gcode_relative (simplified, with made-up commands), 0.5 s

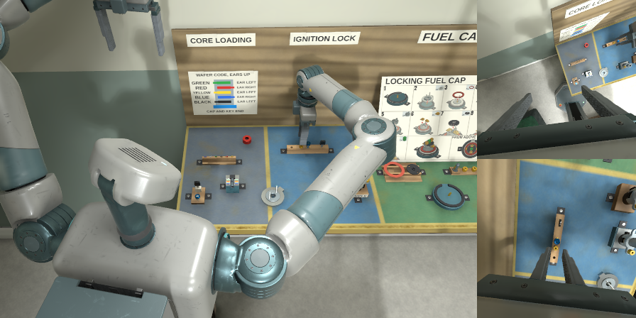R 721 -294 74, -1 0 -100, -98 -19 1, 30. L 560 174 500, 0 0 -100, 0 -100 0, 128. Base. Camera -317 -287 1133, 64 14 -75, 19 -98 -2

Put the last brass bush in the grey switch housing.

T1 G91 G1 X-0.3 Y0.1 Z-5.4
T2 G91 G1 X-0.3 Y-0.1 Z0.2
